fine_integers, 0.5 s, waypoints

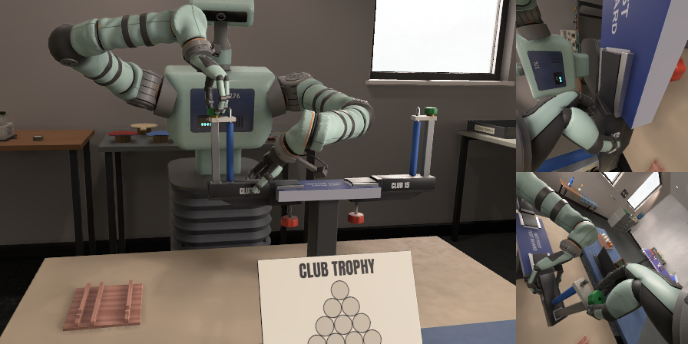R 502 -65 397, -1 0 -100, 89 45 -1, 23, tips 12 20 105, 18 55 106, 3 57 105. L 495 18 221, 0 -66 -75, 100 -1 0, 34, tips 14 -12 105, 18 -58 105, 5 -59 105. Base. Camera 1562 -181 498, -96 19 -22, 19 98 2
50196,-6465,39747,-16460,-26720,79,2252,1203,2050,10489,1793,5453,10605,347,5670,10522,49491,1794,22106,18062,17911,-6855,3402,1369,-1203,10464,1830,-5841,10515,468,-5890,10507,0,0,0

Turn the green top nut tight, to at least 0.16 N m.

50140,-6307,39813,-22350,-22117,53,685,1455,3595,10102,1718,4309,10297,348,5269,10454,49447,2022,22170,18062,17909,-6855,1917,1705,-4709,9361,1699,-3604,9645,377,-4726,10058,0,-1,1
